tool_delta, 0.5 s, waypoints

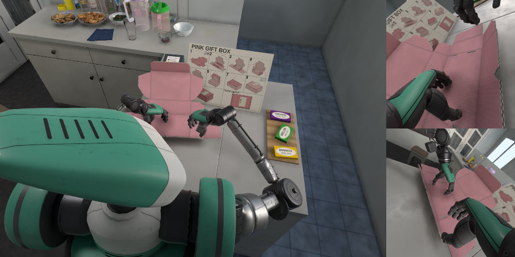R 32 778 648, -9 99 6, -65 -11 75, 46, tips 15 16 124, 21 77 126, 4 77 125, -12 78 122, -28 80 109. L -155 855 749, 0 100 1, -80 1 -60, 70, tips 15 -4 125, 21 -89 125, 4 -89 125, -13 -90 122, -28 -92 108. Base. Camera 1672, 2 76 64, 100 -2 0

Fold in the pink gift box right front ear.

R490503556501501500499t500500500i500500500m500500500r500500500l500500500 L500501508500500500501t500500500i500501500m500499500r500500500l500500500 B500500500
